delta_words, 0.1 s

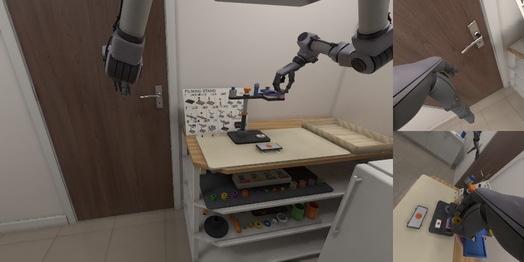R 449 165 964, 0 100 0, -100 0 8, 18, tips 15 28 124, 22 61 125, 5 62 126, -11 40 62, -27 38 56. L -368 199 957, 0 100 0, 19 0 -98, 96, tips 15 12 123, 26 -105 124, 5 -106 125, -16 -106 122, -40 -102 103. Base. Camera 471, 0 38 92, 100 -1 0

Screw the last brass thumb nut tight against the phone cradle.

R down 1 away 1 cw 27 close 15t501511497i499493498m500494498r500500497l500500499 L right 0 B500500500
